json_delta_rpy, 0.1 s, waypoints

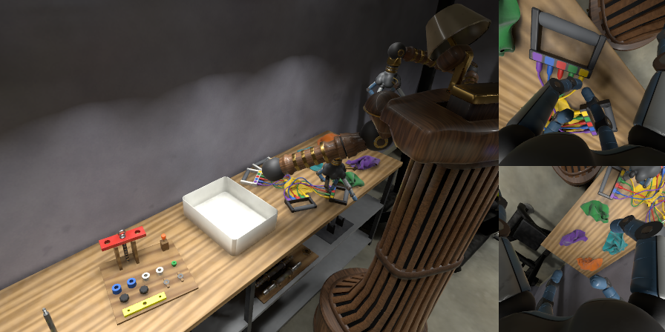R 518 -107 504, 0 0 -100, 89 46 0, 163, tips 0 -148 155, 80 0 179, 0 35 132, -80 0 179. L 385 184 80, 4 -6 -100, -89 -46 0, 163, tips 0 149 154, 12 0 179, 0 -34 132, -12 0 179. Base. Camera -903 1095 1170, 80 -26 -54, -28 -96 5

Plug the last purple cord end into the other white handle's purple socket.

{"right": {"position": {"x": 0.3, "y": 0.2, "z": -0.1}, "rotation": {"roll": 0.0, "pitch": -0.1, "yaw": -0.2}, "thumb": {"thumb_x": 0.0, "thumb_y": 0.0, "thumb_z": -0.1}, "index": {"index_x": -0.2, "index_y": -0.4, "index_z": 0.1}, "middle": {"middle_x": 0.0, "middle_y": 0.2, "middle_z": 0.2}, "ring": {"ring_x": -0.1, "ring_y": 0.1, "ring_z": 0.4}}, "left": {"position": {"x": -3.2, "y": 59.4, "z": 0.0}, "rotation": {"roll": -1.3, "pitch": -0.7, "yaw": -0.2}, "grip": 0.83, "thumb": {"thumb_x": 0.0, "thumb_y": -0.9, "thumb_z": 0.1}, "index": {"index_x": 0.4, "index_y": -0.2, "index_z": -0.3}, "middle": {"middle_x": 0.0, "middle_y": 0.5, "middle_z": 0.5}, "ring": {"ring_x": 0.0, "ring_y": 0.2, "ring_z": 0.4}}, "base": {"forward": 0.2, "left": -0.4, "turn_left": 0.0}}
